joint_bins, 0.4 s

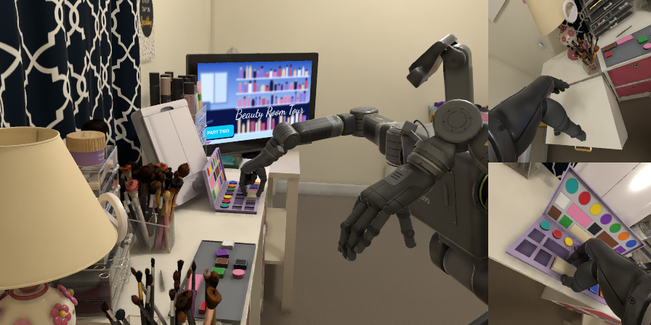R joints 99 101 -92 115 65 -55 42, 432 -518 27, 0 0 -100, 94 -34 0, 15, tips 15 26 124, 15 67 125, 7 45 65, -10 43 57, -22 41 52. L joints 114 74 -65 124 84 -94 48, 443 306 228, 0 0 -100, -100 0 0, 96, tips 15 12 123, 21 -106 124, 4 -106 125, -13 -107 122, -28 -104 102. Torso joints 144. Camera 837 956 568, -24 -93 -28, -97 24 3

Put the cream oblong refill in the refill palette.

127 128 127 128 127 129 129 47 128 120 129 127 134 129 128 128 128 128 128 128 128 128 128 128 128 128 128 128 128 128 255 128 128 128 128 128 128 128 128 128 128 128 128 128 128 128 128
